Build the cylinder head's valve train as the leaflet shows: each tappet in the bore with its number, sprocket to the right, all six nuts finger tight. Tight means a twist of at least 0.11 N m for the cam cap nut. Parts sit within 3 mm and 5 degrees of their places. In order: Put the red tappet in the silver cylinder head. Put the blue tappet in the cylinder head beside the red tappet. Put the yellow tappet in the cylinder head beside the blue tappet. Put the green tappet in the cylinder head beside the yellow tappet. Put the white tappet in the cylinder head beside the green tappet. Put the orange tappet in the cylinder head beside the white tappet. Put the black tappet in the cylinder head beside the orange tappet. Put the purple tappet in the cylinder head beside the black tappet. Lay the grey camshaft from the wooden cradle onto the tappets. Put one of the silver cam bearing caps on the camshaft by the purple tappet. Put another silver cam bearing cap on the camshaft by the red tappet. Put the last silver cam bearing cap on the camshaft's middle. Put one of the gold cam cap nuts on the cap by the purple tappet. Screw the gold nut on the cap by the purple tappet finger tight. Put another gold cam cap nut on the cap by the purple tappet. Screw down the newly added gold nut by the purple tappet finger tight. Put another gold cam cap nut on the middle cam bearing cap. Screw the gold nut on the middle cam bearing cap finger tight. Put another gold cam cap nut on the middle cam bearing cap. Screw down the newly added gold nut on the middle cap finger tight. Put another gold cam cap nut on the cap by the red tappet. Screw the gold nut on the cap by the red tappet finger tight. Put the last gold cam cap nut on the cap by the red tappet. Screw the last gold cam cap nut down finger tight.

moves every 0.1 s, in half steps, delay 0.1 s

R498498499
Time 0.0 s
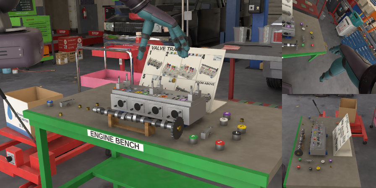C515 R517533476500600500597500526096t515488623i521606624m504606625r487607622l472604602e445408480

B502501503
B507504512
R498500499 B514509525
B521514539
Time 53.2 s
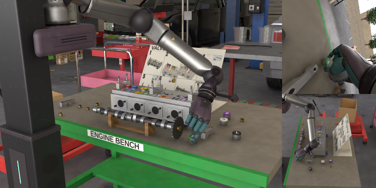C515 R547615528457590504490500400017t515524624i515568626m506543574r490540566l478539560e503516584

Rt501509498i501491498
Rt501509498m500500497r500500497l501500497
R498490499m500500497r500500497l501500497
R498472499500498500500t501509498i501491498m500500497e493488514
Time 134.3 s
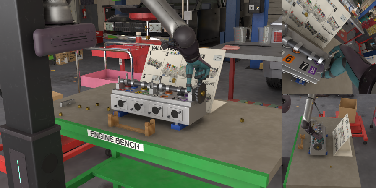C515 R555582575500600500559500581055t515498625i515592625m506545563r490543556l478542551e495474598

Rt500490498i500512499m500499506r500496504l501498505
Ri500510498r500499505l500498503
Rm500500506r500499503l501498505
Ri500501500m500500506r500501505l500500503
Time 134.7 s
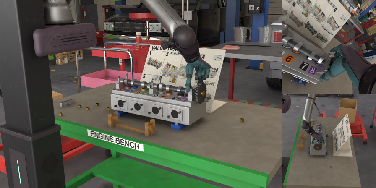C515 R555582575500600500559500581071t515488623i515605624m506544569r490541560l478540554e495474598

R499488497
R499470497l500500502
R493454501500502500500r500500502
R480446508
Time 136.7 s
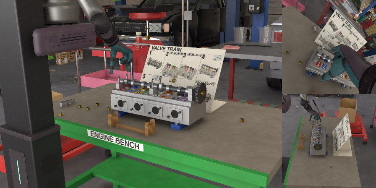C515 R476571616501600500564500577072t515488623i515606624m506544574r490540566l478539560e419447613

R355526571e350510442
R355530571499504502500e358520436
R356536569499504502500e364532433
R358540570500504500500e372544430
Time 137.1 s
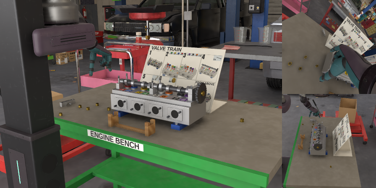C515 R452575629500600500566500575072t515488623i515606624m506544574r490540566l478539560e394448604

R361546569500504500500e381560430
R362554568
R368566564500502500500
R373580562500502500500
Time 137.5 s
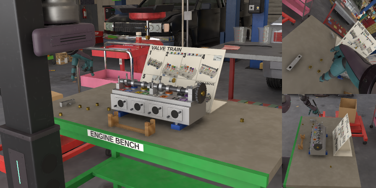C515 R429583641500600500568500574072t515488623i515606624m506544574r490540566l478539560e374457593

R390592555
R411602545502502501500
R438598530502502501500
R465580516
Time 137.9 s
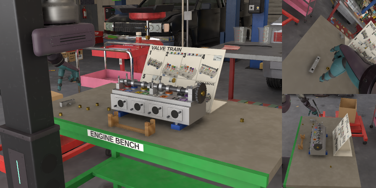C515 R411599650500600500568500573072t515488623i515606624m506544574r490540566l478539560e361475585

R484554505
R495530502
R498514499
hold
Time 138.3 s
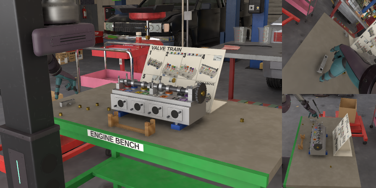C515 R408608651500600500569500573072t515488623i515606624m506544574r490540566l478539560e359488583

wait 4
R504498497
R505498498
hold
hold
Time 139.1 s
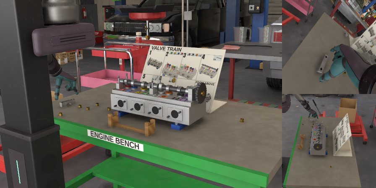C515 R408609651500600500569500573072t515488623i515606624m506544574r490540566l478539560e359488583

hold
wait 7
R498512499t500505502i500495502
R495526497500502500500
R494538499
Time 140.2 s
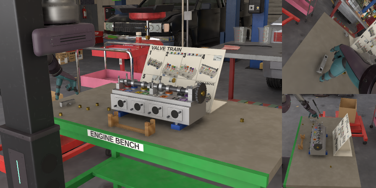C515 R408609651500600500569500573071t515488623i515605624m506544574r490540566l478539560e359489583

R495538497
R498528499
R501516498
hold
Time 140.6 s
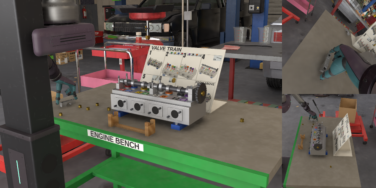C515 R407615651500600500569500572064t515493625i515601625m506544574r490540566l478539560e359495582

hold
hold
R501500498t500505500i500495500
R501502498t500511500i500489500
Ri500489500
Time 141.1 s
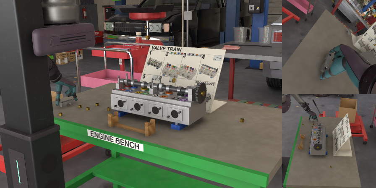C515 R407616651500600500569500572063t515494625i515600626m506544574r490540566l478539560e359496582

R501500498t500509500i500490500
Rt499500500i500498500
Rt500505501i500494501m500500499r500500499l501501499
Rt500510501i500490501m500500497r500500497l501500497
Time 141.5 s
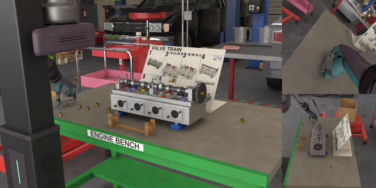C515 R407616651500600500569500572052t515500624i515592625m506544574r490540566l478539560e359496582

R501496498t501512501
R503482499t501512501i501489501m500500497r500500497l501500497
R506466496m500500497r500500497l501500497
R522450491500498500500m500500497
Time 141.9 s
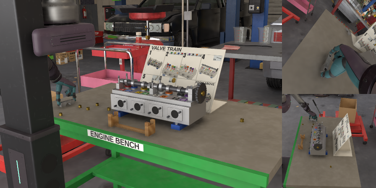C515 R407616651500600500569500572051t515501625i515591626m506544571r490540563l479539557e359496582

R544440484i500488500m500500497r500500497l500500498
R575428475500496500500m500500497r500500497l500500498
R599418466500494500500
R618414460500494500500m500500497r500501498l500501498
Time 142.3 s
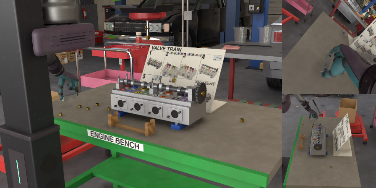C515 R413607650500600500568500573051t515501625i515591626m507544567r490540560l479539554e361485586

R621418459500492500500
R589442468
Rt500512500m500501498r499501499l500501499
R515488492
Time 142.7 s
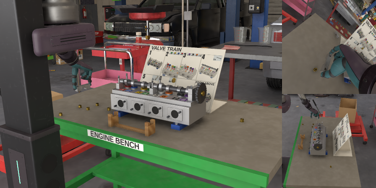C515 R431593644500600500566500576051t515501625i515591625m507544564r491541558l479540552e374468598

hold
Rr500501499l500501499
hold
R512494495
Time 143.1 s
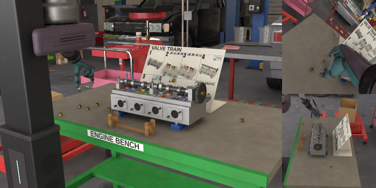C515 R433592643500600500565500576052t515501624i515591625m507545563r490542557l478541551e376466599

R528484489
R546472483500498500500
R565460476500496500500e556458527
R586450471500494500500e576446535
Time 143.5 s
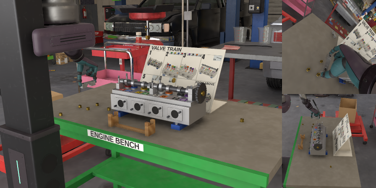C515 R438590641500600500565500576052t515501624i515591625m507545563r490542556l478542551e379464601

R608438462500492500500e600436541
R626430457500492500500e625430542
R637428454499492502500e639428535
R632434454499494502500e640436524
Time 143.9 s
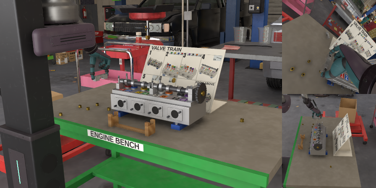C515 R455580636501600500561500579052t515501624i515591625m507545563r490542556l478542551e394454607

R622444456500494500500
R601462463502496501500
R575480470
R547494481500498500500
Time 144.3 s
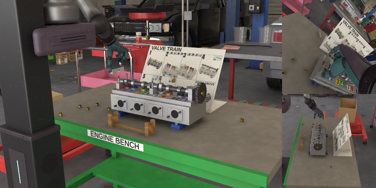C515 R475571629500600500559500581052t515501624i515591625m507545563r490542556l478542551e415445611

R525498490
hold
hold
R502500496
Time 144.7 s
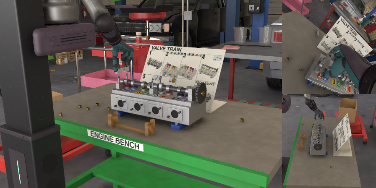C515 R479571628500600500558500581052t515501624i515591625m507545563r490542556l478542551e422444612

hold
hold
R501504498
R502508501
R502508501
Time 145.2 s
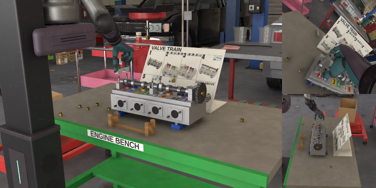C515 R479572628500600500558500581052t515501624i515591625m507545563r490542556l478542551e422444612

hold
hold
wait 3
R502502496
R502504496502502501500t499512501i501489501r500501499
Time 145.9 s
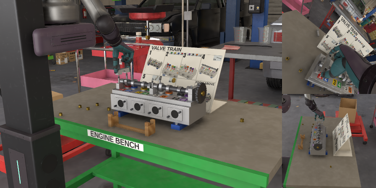C515 R480573628500600500558500581052t515501624i515591625m507545563r490542556l478542551e422446613

R501512498
R501518498
R501526498500500500500
R501532498
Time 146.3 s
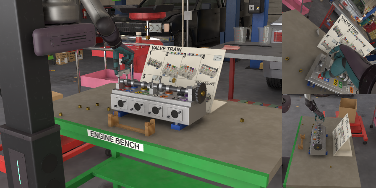C515 R480575628500600500559500581052t514501625i516591626m507545563r490543556l478542550e422448614

R499534497
R500532496
R500522496e492532512
R501514498t501511500
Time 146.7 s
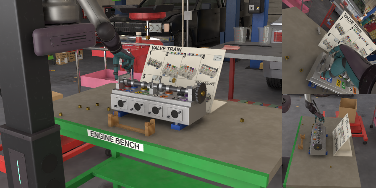C515 R480580628500600500559500581052t514501625i516591626m507545563r490543556l478542550e422453617

R501506498
hold
hold
hold
Rt501506501i500494501
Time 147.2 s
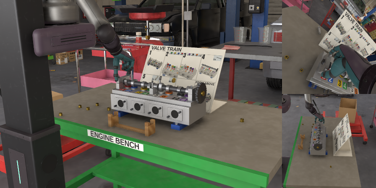C515 R480582628500600500559500581052t514501624i516591626m507545563r490543556l478542550e422456618

Rt499500500i500501500
Rt500498500i500502500
Rt500496500i500504500
Rt500491500i500508500m500499503r500499502l500499501
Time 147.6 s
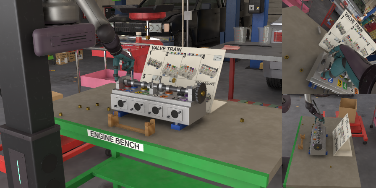C515 R480582628500600500559500581055t514499624i516593626m507545563r490543556l478542550e422456618

Rt500488498i500511498m500499507r500498506l501498505
Rt501491498m500498507r500499504l500499504
Rm500499507r500497504l501498504
Rm500500505r500499505l500499504
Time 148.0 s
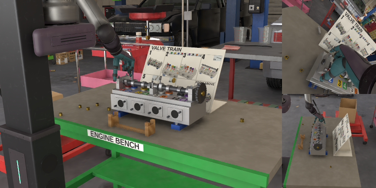C515 R480582628500600500559500581070t515488623i515604624m507543569r490541560l478540554e422456618

Ri500501500l501499504
Rl500500503
Rt500500501m500500501r500500502
Rr500500501l500500501
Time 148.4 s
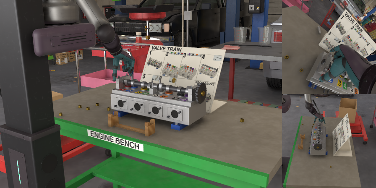C515 R480582628500600500559500581072t515487622i515606624m507543574r490540565l479539559e422456618

hold
R500496496
R500482496
R499466497
